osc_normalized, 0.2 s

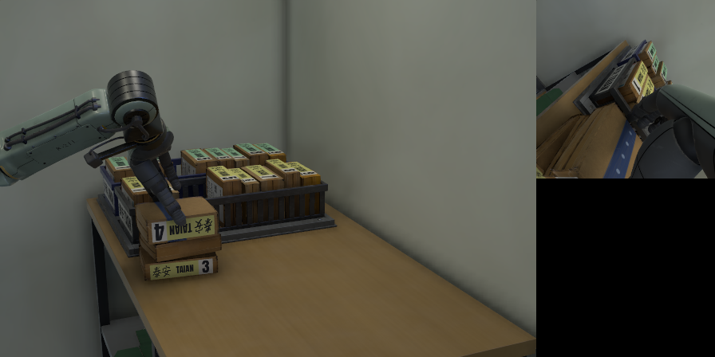R 416 -50 119, 40 -6 -91, 14 99 0, 115, tips 20 -17 145, 27 129 147, 5 130 147, -16 131 143. Base. Camera -22 -1221 521, 46 84 -27, 88 -48 -1

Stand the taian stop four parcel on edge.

[0.038, -0.007, -0.070, 0.000, 0.000, 0.000, -1.00, 0.000, 0.000, 0.000, 0.000, 0.000, 0.000, 0.000, 0.000, 0.000, 0.000, 0.000, 0.000, 0.000, 0.000, 0.000]
